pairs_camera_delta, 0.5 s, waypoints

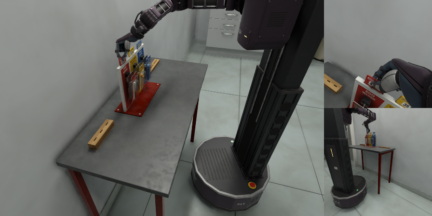R -179 -225 931, -16 93 32, -96 -21 15, 0, tips 13 34 104, 20 46 105, 5 45 105, -8 34 54, -18 33 49. Base. Camera 1459, -1 -78 -62

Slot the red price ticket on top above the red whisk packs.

position x=+2 y=+0 z=+0 thumb thumb_x=+1 thumb_y=+15 thumb_z=-5 index index_x=-2 index_y=-8 index_z=-3 middle middle_x=+0 middle_y=-6 middle_z=-2 ring ring_x=+0 ring_y=+0 ring_z=-3 little little_x=+0 little_y=+0 little_z=-3 | base forward=+0 left=+0 turn_left=+0.0
